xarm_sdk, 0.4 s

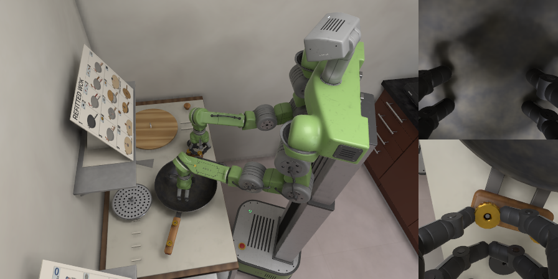R 488 -48 102, 0 0 -100, 91 42 0, 19, tips 19 -17 146, 18 17 146, -18 6 142, -18 -6 142. L 489 167 31, 0 1 -100, 13 -99 -1, 70, tips 18 43 147, 18 -43 147, -18 -43 147, -18 43 147. Base. Camera 200 825 1327, 16 -61 -78, -96 -29 2
right.set_servo_cartesian([487.7, -47.7, 101.9, 179.7, -0.1, 115.0])
right.set_gripper_position(126)
right.move_thumb(18.6, -17.4, 145.6)
right.move_index(18.4, 17.2, 145.8)
right.move_middle(-18.4, 6.0, 141.7)
right.move_ring(-18.4, -6.0, 141.7)
left.set_servo_cartesian([488.8, 166.7, 30.8, -179.7, -0.1, 7.3])
left.set_gripper_position(474)
left.move_thumb(18.3, 43.2, 146.8)
left.move_index(18.4, -43.1, 147.0)
left.move_middle(-18.4, -42.6, 147.0)
left.move_ring(-18.4, 43.4, 146.6)
base.move(0.0, 0.0, 0.0)

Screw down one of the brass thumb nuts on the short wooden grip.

right.set_servo_cartesian([475.9, -47.6, 101.4, 180.1, -0.3, 71.8])
right.set_gripper_position(27)
right.move_thumb(18.4, -7.3, 142.6)
right.move_index(18.4, 2.2, 140.8)
right.move_middle(-18.4, 3.0, 141.7)
right.move_ring(-18.4, -3.0, 141.7)
left.set_servo_cartesian([485.9, 166.6, 17.9, -179.8, -0.1, 7.4])
left.set_gripper_position(468)
left.move_thumb(18.3, 43.1, 146.8)
left.move_index(18.4, -42.5, 146.6)
left.move_middle(-18.4, -46.8, 148.4)
left.move_ring(-18.4, 50.0, 147.6)
base.move(0.0, -0.1, 0.0)
